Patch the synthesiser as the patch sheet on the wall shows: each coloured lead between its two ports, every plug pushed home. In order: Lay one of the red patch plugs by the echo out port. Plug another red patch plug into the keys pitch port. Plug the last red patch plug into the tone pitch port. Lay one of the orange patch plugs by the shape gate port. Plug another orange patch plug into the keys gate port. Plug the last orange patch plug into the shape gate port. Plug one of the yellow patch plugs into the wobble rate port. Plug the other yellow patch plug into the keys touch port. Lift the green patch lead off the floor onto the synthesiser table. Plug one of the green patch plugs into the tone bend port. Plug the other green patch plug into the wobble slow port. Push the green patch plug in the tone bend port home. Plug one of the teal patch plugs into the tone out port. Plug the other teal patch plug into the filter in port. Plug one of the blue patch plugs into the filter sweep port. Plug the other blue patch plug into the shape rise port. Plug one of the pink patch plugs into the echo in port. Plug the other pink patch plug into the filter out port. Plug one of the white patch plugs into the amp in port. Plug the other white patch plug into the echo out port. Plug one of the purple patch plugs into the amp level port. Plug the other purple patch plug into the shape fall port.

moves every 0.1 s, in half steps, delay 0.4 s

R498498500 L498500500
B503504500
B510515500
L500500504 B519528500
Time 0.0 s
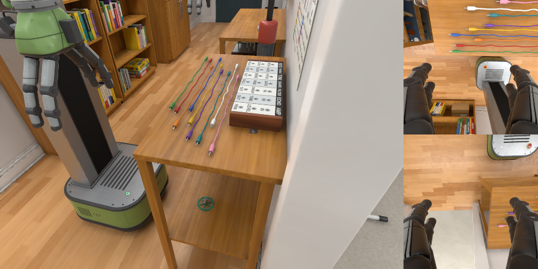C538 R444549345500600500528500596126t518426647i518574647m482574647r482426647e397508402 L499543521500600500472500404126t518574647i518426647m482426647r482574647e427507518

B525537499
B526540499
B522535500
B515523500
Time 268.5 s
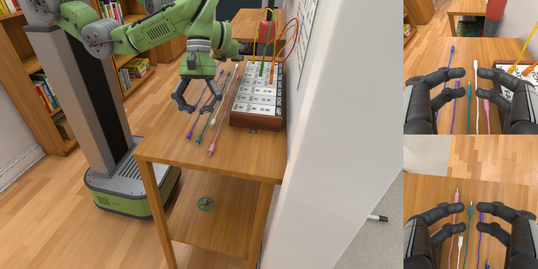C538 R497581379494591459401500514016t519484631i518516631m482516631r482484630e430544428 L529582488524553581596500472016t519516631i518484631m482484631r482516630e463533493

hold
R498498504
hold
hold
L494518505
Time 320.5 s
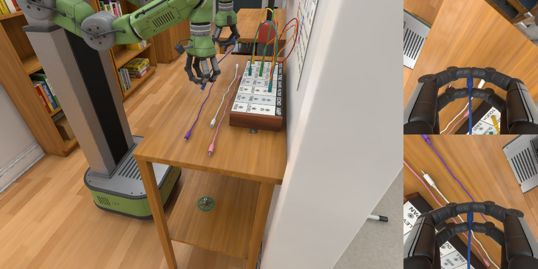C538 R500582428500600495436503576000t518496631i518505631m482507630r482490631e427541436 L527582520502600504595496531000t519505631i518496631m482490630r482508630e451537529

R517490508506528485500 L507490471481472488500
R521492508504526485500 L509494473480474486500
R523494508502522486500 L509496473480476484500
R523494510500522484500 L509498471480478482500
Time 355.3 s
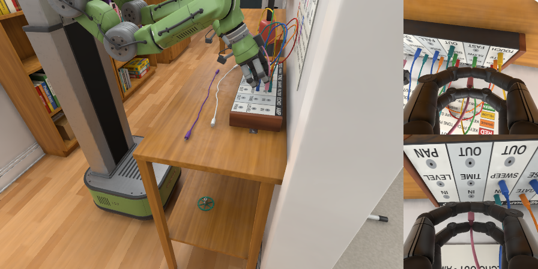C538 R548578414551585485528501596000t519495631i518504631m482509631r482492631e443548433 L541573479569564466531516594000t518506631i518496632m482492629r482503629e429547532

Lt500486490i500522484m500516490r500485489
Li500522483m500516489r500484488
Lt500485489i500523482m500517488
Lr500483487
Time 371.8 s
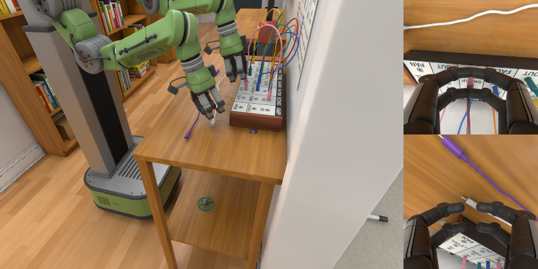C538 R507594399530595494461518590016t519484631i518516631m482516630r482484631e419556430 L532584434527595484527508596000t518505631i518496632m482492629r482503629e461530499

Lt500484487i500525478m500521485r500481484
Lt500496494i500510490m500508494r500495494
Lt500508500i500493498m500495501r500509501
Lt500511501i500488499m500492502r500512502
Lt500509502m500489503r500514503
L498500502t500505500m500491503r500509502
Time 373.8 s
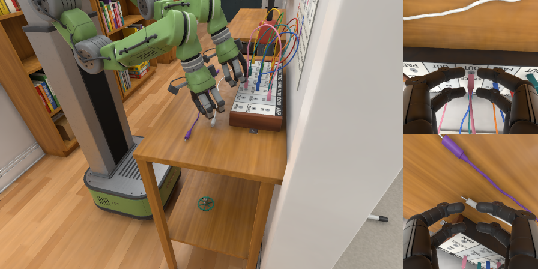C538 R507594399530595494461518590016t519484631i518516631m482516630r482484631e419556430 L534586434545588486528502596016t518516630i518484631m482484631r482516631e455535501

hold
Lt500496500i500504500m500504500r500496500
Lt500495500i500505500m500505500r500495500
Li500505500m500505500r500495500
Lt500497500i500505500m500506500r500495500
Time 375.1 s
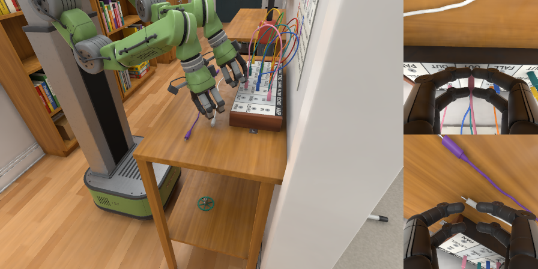C538 R507594399530595494461518590016t519484631i518516631m482516630r482484631e419556430 L534587433551585486528500596000t518508631i518494631m482492631r482511631e453537502

hold
Lr500495498
hold
hold
hold
Lm500505498
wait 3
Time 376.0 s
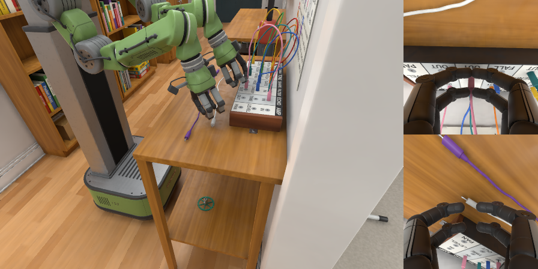C538 R507594399530595494461518590016t519484631i518516631m482516630r482484631e419556430 L534587433551585486528500596000t518507630i518495630m482492631r482510631e453537502

hold
L500500504
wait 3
Lt500499500
Lr500495498
L500504502t500499499
L500514502
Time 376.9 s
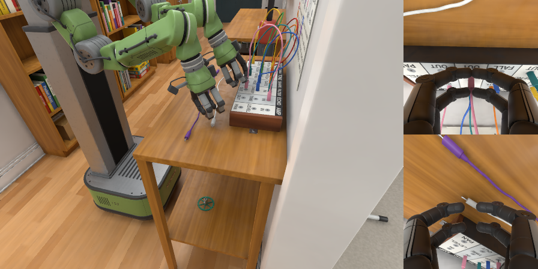C538 R507594399530595494461518590016t519484631i518516631m482516630r482484631e419556430 L534587434551585486528500596000t518507630i518495630m482492631r482510631e453537502

L500522502
L498530502
L498536504r500495499
L497538506
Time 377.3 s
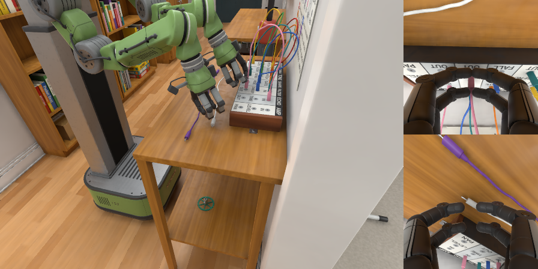C538 R507594399530595494461518590016t519484631i518516631m482516630r482484631e419556430 L534587434551585486528500596000t518508630i518495630m482492631r482510631e453537502

L497538506
L497536506
R502500500 L497530506
L501518506
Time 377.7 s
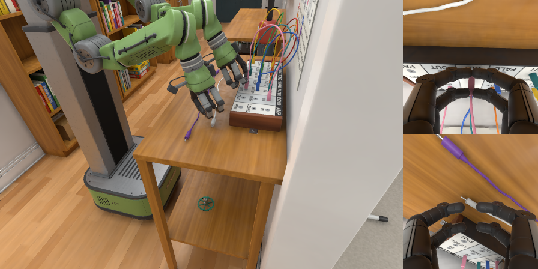C538 R507594399530595494461518590016t519484631i518516631m482516630r482484631e419556430 L534588433552584485528500596000t518508630i518495630m482492629r482511629e453538502

L504502504
L506496501
L506496501
L506496501
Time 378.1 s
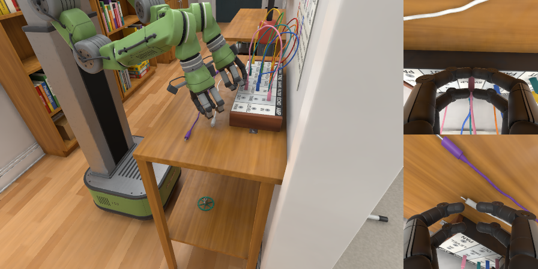C538 R507594400530595494461518590016t519484631i518516631m482516630r482484631e419556430 L533590434552584485528500596000t518508630i518495630m482492628r482511628e452538502

hold
Li500502499
hold
Lt500499500i500501499m500504499r500497499
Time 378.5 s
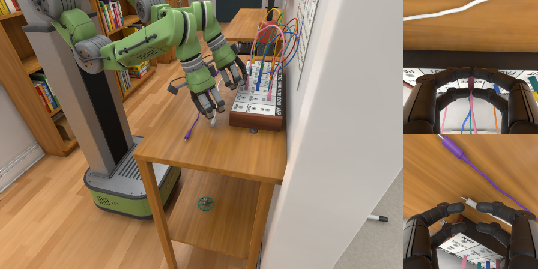C538 R507594399530595494461518590016t519484631i518516631m482516630r482484631e419556430 L534589434551585486528500596000t518508630i518495630m482492630r482510630e453538502

Lt500503500i500497500m500499500r500500499
Lt500507500i500491500m500494500r500504500
Lt500508501i500489501m500492501r500506501
Lm500492501r500506501
Li500496501
Li500499500m500498500
hold
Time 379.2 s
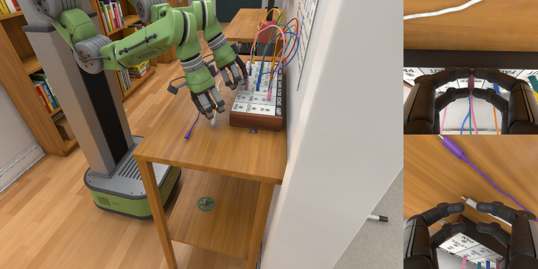C538 R507594399530595494461518590016t519484631i518516631m482516630r482484631e419556430 L534589434551585486528500596003t518511630i518492630m482491630r482511630e453538502

L496494502
L490488503m500501500
L483478508r500499500e491506507
L473468513502502500500e483506512
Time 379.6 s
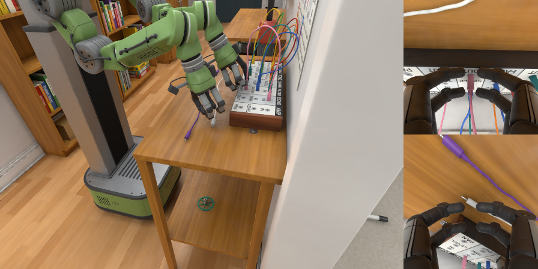C538 R507594399530595494461518590016t519484631i518516631m482516630r482484631e419556430 L535589434551585486528500596016t518516631i518484631m482483631r482516631e453538502

R498496502496496502500 L466466524506508501500e480504520
R498492502485488512500 L468468542513520505500
R498488502474478521500 L479478563521534508500
R500484504465470530500 L495490583531550511500
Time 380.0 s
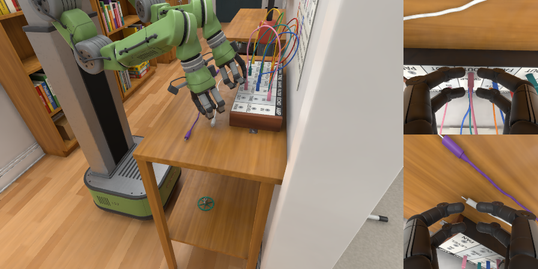C538 R507594399530595494461518590016t519484631i518516631m482516630r482484631e419556430 L533587434551585486528500596016t518516631i518484631m482484631r482516631e452538503

R500480504459466535500 L508498596540562512500
R501480506458464537500 L515500601542566514500
R501480506456462537500 L517500601544568515500
R501480506456462537500 L519500599544568515500
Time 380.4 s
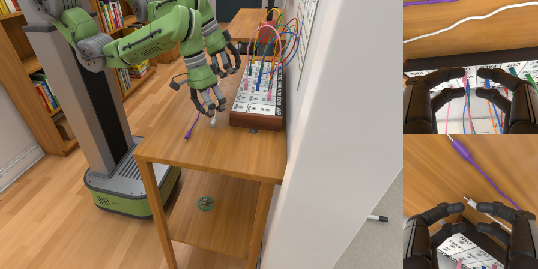C538 R507593399523596487451523584016t519484631i518516631m482516630r482484631e422555431 L526580443546588486542492591016t518516631i518484631m482484631r482516631e448539509

R501480506456462537500 L519500597544568515500
R503482508456462539500e519496526 L518500595544568513500
R503482510456464537500 L520500592544568513500
R503484510456464535500 L522502592544568513500
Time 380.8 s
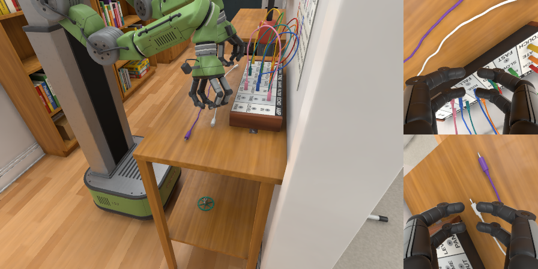C538 R507589399505592461424529559016t519484631i518516631m482516630r482484631e429551434 L529580464533594494579475556016t518516631i518484631m482484631r482516631e449538515

R503484510459466533500 L522500588544566513500
R501488510465470530500 L517502585542564514500
R499492506476480521500 L516500575538560512500
R498496502489490509500 L512502559531548509500
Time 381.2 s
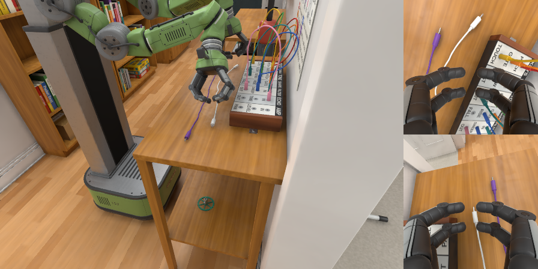C538 R507585400496574433405518526016t519484631i518516631m482516630r482484631e433550439 L533581484525596510597475501016t518516631i518484631m482484631r482516631e453538517

L508500539523534506500
L502500518512516503500
R498500500
L498498500
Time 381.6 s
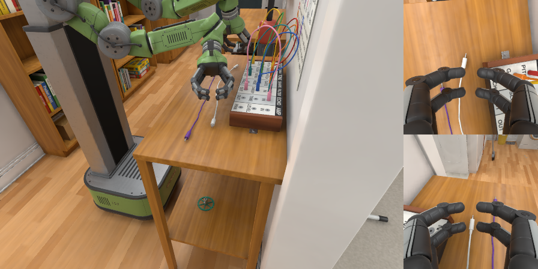C538 R508582401499554416400501502016t519484631i518516631m482516630r482484631e432550443 L538581503524593527587492451016t518516631i518484631m482484631r482516631e455540519

hold
hold
hold
L498498498
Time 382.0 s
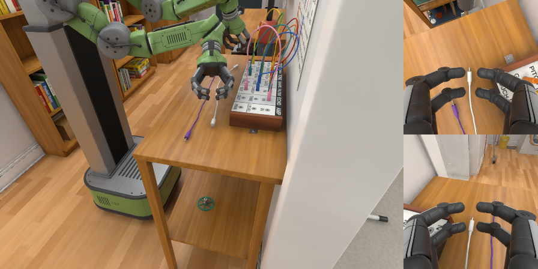C538 R508581401499553415400500501016t519484631i518516631m482516630r482484631e432550443 L539582508526591533578500437016t518516631i518484631m482484631r482516631e454541520

hold
L498498498
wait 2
R498520498
R498544498
R500556498
